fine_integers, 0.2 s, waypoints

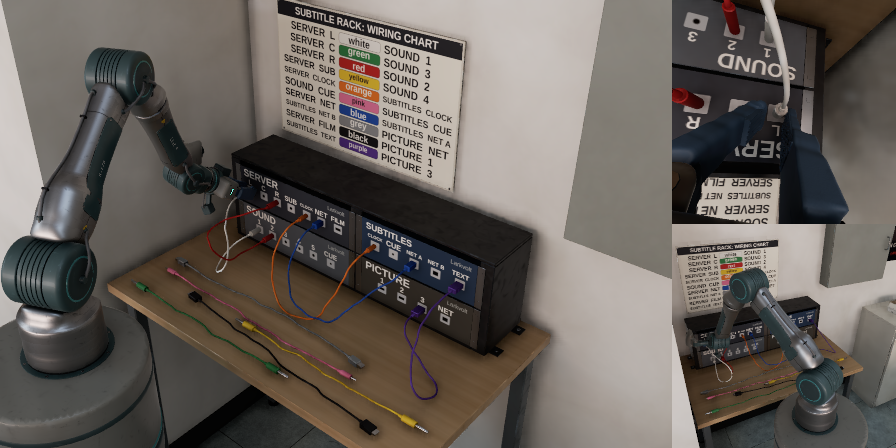R 754 79 181, 84 -8 -54, 19 97 15, 23. Base. Camera -738 -980 1170, 76 40 -52, 46 -89 -1
75381,7891,18083,2913,21187,526,2280,0,0,0

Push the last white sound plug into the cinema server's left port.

72066,8810,19735,2919,21248,589,2280,22,-50,3
